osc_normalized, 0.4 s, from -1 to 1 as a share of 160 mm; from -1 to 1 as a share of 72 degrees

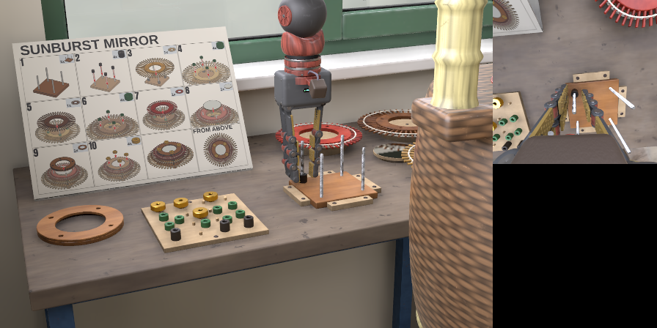R 488 183 42, 0 0 -100, 4 -100 0, 28. Camera -647 569 474, 92 -23 -33, -25 -97 -3

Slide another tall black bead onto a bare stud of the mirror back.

[-0.003, 0.010, 0.364, 0.000, 0.000, 0.000, 0.58]
